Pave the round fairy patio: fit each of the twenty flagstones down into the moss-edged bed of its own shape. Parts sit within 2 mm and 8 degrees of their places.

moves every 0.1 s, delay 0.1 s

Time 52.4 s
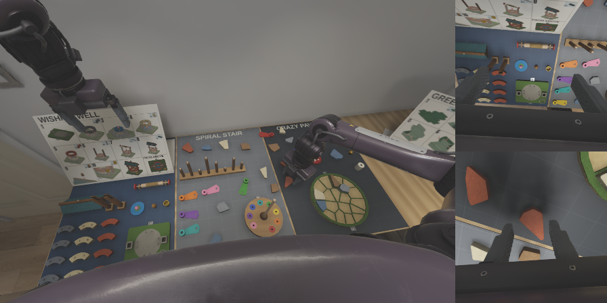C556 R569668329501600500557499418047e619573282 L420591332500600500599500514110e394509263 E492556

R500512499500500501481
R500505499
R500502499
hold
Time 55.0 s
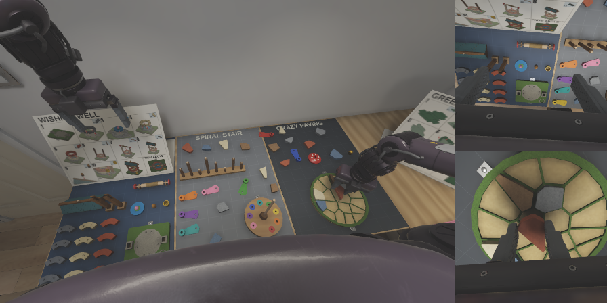C556 R614666316500600500588500453035e632551259 L419591332500600500599500514110e393509263 E492556

R499499499
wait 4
R499498499
hold
hold
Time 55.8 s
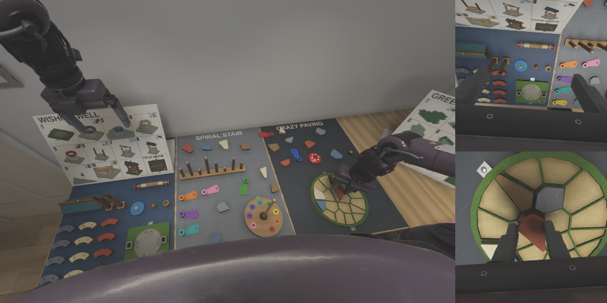C556 R614666316500600500588500453035e632552259 L420591332500600500599500514110e393509263 E492556

hold
R499507499
R499513499
R499512499
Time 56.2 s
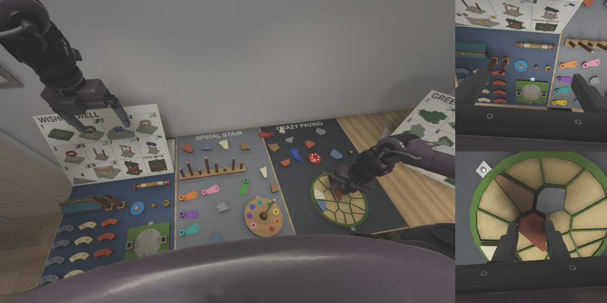C556 R614668316500600500588500453035e632552259 L420591332500600500599500514110e394509263 E492556

R499507499500500500510
R499503499500500500507
hold
hold
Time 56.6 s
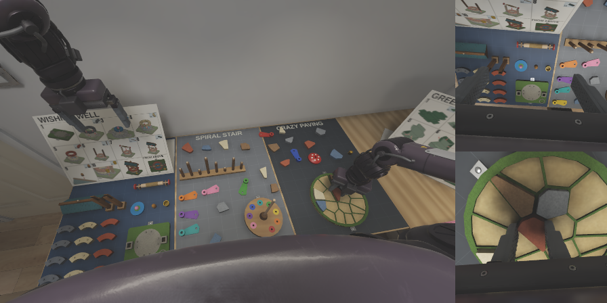C556 R614671316500600500588500453035e632554261 L420591332500600500599500514110e393509263 E492556

hold
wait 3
R500489499
R498481500500499500520
R486481505500494500500
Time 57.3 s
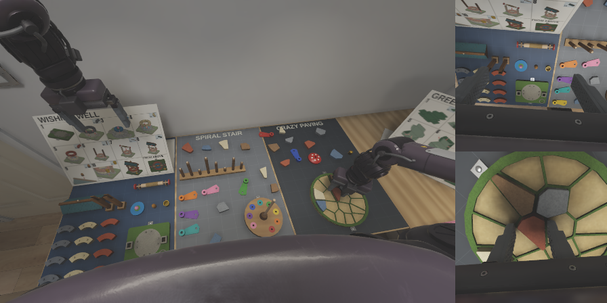C556 R614669316500600500588500453042e632554260 L420591332500600500599500514110e393509263 E492556

R471485511500488500500
R459491517500486500500
R452496519500486500500
R448499517500486500500e486525530
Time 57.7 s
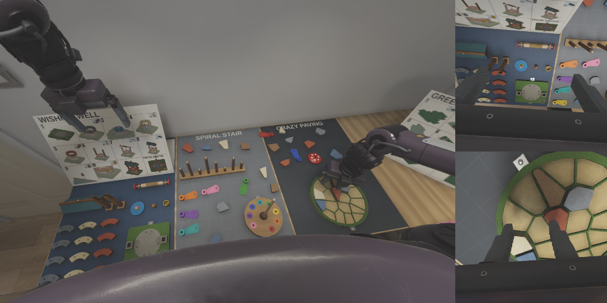C556 R603663322500600500594500467054e631556264 L419591332500600500599500514110e393509264 E492556

R447499515500485500500e483523532
R447499512500485500500
R447499508500486500500
R447499504500486500500
